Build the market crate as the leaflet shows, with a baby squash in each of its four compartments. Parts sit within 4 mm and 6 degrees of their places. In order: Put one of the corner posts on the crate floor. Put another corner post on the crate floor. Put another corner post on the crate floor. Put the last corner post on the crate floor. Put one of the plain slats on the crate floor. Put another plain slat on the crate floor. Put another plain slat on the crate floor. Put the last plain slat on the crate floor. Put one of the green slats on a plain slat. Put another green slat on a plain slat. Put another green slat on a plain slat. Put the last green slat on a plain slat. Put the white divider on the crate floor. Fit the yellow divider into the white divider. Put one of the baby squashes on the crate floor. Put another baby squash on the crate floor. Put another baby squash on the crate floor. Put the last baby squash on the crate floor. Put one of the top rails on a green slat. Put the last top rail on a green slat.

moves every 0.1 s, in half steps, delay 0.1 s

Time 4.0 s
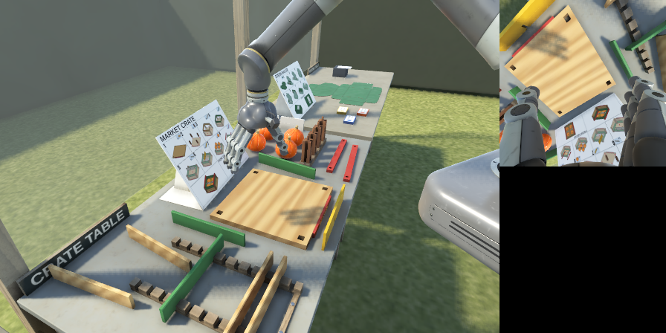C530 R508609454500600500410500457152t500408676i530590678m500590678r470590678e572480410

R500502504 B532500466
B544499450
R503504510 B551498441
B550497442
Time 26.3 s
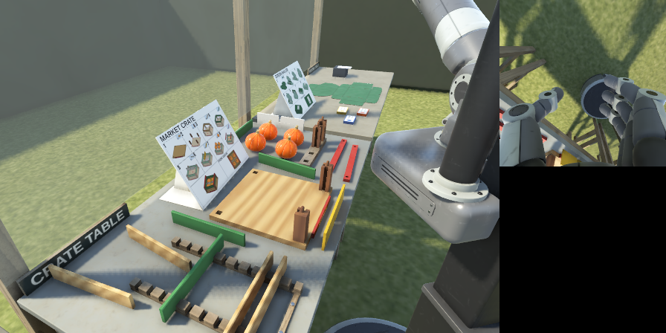C530 R705626508501600495543495410071t500452676i530546678m500547678r470546678e628504477

R529506499
R509504500
R501502502
hold
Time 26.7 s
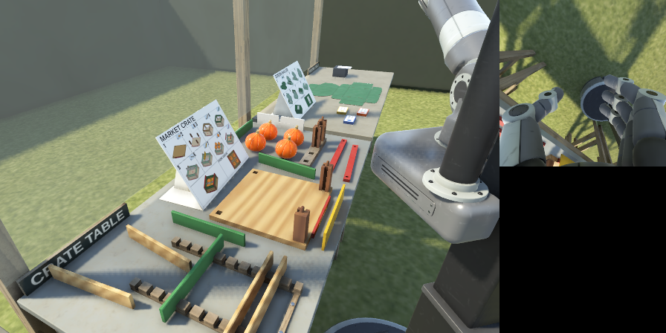C530 R708627509502600496543495410071t500452676i530546678m500547678r470546678e631506478

hold
hold
B503500506
B509500517
R497500504 B516500530
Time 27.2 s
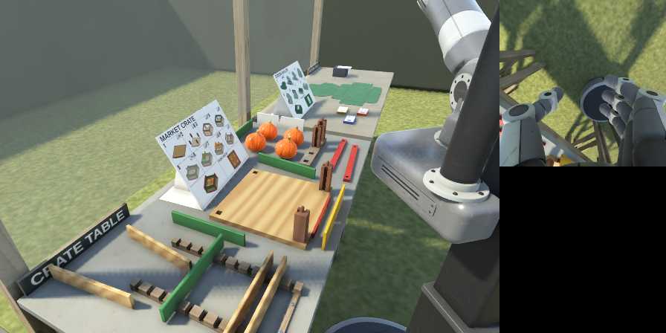C530 R705627512502600496545496411071t500452676i530546678m500547678r470546678e628505480

R494500505 B522501540
B527501549
B531501555
R500500500 B534502562
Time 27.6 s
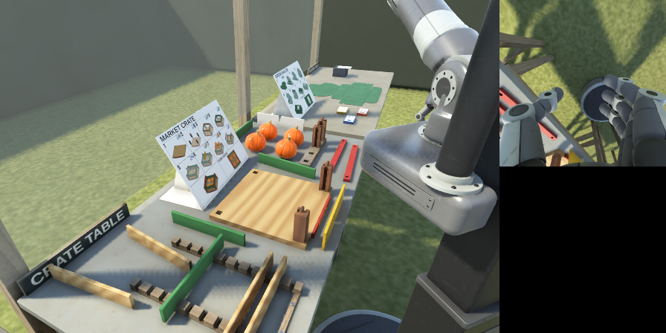C530 R678627535503600496558496419071t500452676i530546678m500547678r470546678e608505491

B537502570
R496500502 B538502573
B538502574
B537502573
